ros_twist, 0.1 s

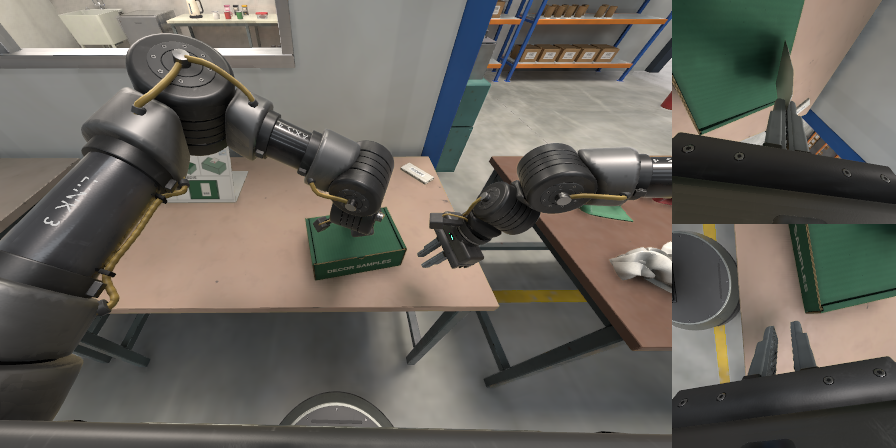R 456 -208 123, 11 38 -92, 96 21 20, 17. L 567 -58 174, 70 -15 -70, 72 15 68, 0. Base. Head 1 48. Camera 129 1 607, 67 1 -74, 2 -100 0

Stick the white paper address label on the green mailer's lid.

right_twist: {linear: {x: 0.199, y: 0.111, z: 0.031}, angular: {x: 0.23, y: 0.28, z: 0.31}}
right_gripper: {position: 0.028}
left_twist: {linear: {x: -0.056, y: -0.011, z: -0.059}, angular: {x: 0.00, y: 0.00, z: 0.00}}
left_gripper: {position: 0.000}
cmd_vel: {linear: {x: 0.000, y: 0.000}, angular: {z: 0.00}}
head: {pan: 0.00, tilt: 0.00}
